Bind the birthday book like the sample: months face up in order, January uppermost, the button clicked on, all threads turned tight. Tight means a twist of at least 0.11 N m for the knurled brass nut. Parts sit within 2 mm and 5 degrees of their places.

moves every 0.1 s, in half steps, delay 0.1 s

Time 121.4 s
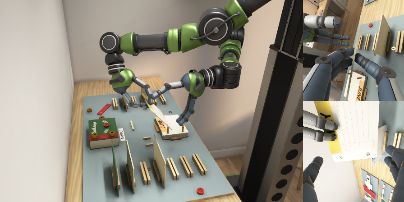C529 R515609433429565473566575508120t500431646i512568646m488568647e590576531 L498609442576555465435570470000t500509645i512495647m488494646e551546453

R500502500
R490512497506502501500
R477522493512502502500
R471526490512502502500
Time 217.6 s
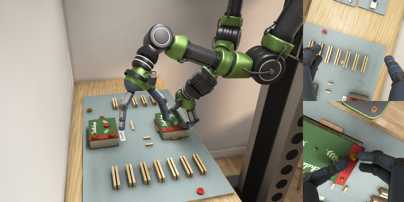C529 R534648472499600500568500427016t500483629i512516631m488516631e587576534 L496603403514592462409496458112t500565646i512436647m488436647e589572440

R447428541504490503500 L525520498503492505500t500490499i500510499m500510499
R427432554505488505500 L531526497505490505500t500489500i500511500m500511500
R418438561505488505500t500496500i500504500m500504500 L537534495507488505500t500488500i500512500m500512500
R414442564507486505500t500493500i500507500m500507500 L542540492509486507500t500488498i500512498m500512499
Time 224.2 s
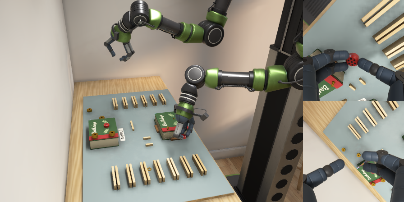C529 R463598524483598514590521461030t500476629i512523631m488523631e566572539 L530649453500600499448499415014t500516628i512484630m488484631e621578442

L476486620
L476486620502500500500
L478488620
L479492614502498500500
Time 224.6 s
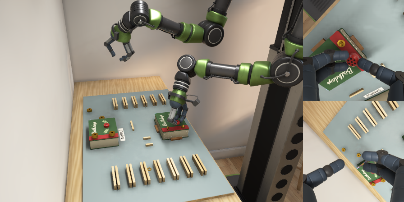C529 R463598524483598514590521461030t500476629i512523631m488523631e566572539 L526647474500600499448499415014t500516628i512484630m488484631e610577448

L482498605
L486508579
L493516549
L496514524
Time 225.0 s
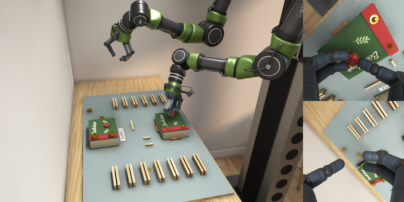C529 R463598524483598513590521461030t500476629i512523631m488523631e566572539 L523648489500600499449499414014t500516628i512484630m488484631e602575455

hold
hold
hold
hold
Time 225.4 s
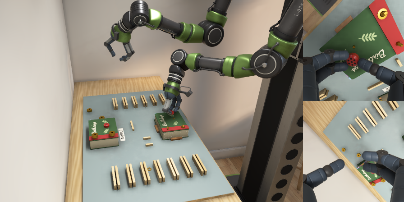C529 R463598524483598513590521461030t500476629i512523631m488523631e566572539 L523649491500600500449500414014t500516628i512484630m488484631e601575456

Lt500497499i500505498m500505497
hold
L502500498
hold
L503500496
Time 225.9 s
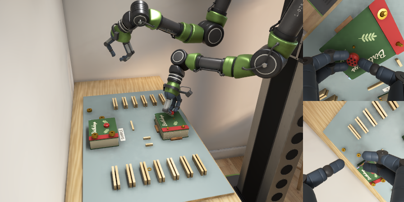C529 R463598524483598513590521461030t500476629i512523631m488523631e566572539 L523649490500600500449500414014t500516629i512484631m488484630e601575456

hold
hold
hold
L513500494507500497500
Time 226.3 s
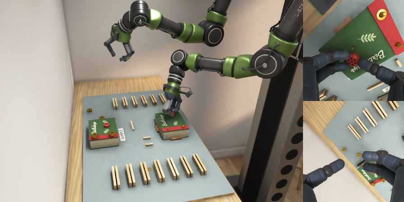C529 R463598524483598513590521461030t500476629i512523631m488523631e566572539 L523649490500600500449500414014t500516629i512484631m488484630e601575456

L522504489513502492500
L522508487520502489500
L513510492522502487500
L505510495518500490500
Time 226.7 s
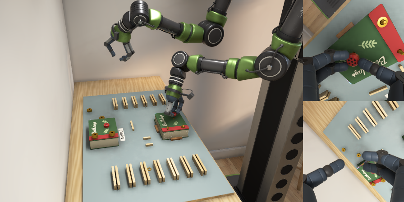C529 R463598524483598513590521461030t500476629i512523631m488523631e566572539 L526650489506599509448511415014t500516629i512484631m488484630e604576453

L500510498513500492500
L500510500
L500508500
L502504500
